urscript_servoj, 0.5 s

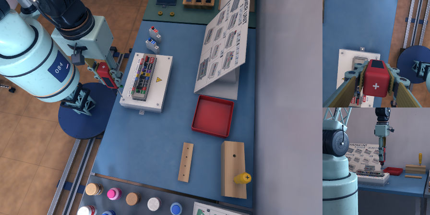R joints 15 21 134 0 25 -106, 528 -137 232, 0 0 -100, -100 0 0, 41. Torso joints 163. Camera 838 -455 794, -17 38 -91, 97 20 -10
servoj([0.2705, 0.3748, 2.3379, 0.0074, 0.4290, -1.8457])
rq_move(195)
set_torso([0.163])

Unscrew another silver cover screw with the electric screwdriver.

servoj([0.2751, 0.4082, 2.3511, 0.0092, 0.3822, -1.8522])
rq_move(208)
